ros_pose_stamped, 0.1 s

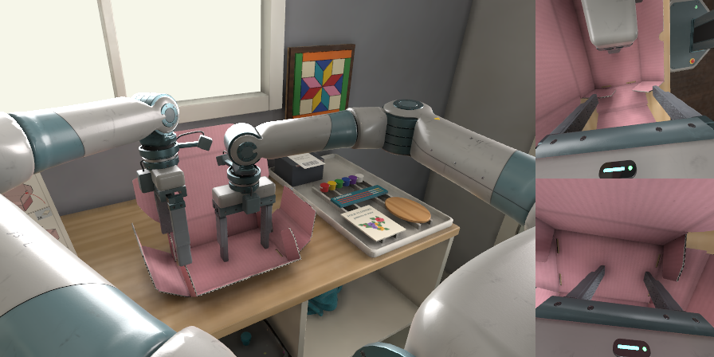R 612 26 15, 1 0 -100, -1 -100 0, 91. L 606 183 93, -12 -1 -99, -99 0 12, 128. Base. Camera 13 301 534, 78 -43 -46, -48 -88 1
right_pose: {position: {x: 0.6120, y: 0.0256, z: 0.0148}, orientation: {x: -1.000, y: 0.004, z: -0.004, w: 0.000}}
right_gripper: {position: 0.0914}
left_pose: {position: {x: 0.6064, y: 0.1827, z: 0.0929}, orientation: {x: 0.704, y: -0.707, z: -0.037, w: 0.045}}
left_gripper: {position: 0.1279}
base: {forward: 0.0000, left: 0.0000, turn_left: 0.000}

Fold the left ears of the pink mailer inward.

right_pose: {position: {x: 0.6118, y: 0.0247, z: -0.0002}, orientation: {x: -1.000, y: 0.004, z: -0.002, w: -0.001}}
right_gripper: {position: 0.0919}
left_pose: {position: {x: 0.5888, y: 0.1838, z: 0.0760}, orientation: {x: 0.703, y: -0.709, z: -0.031, w: 0.035}}
left_gripper: {position: 0.1280}
base: {forward: 0.0000, left: 0.0001, turn_left: 0.000}
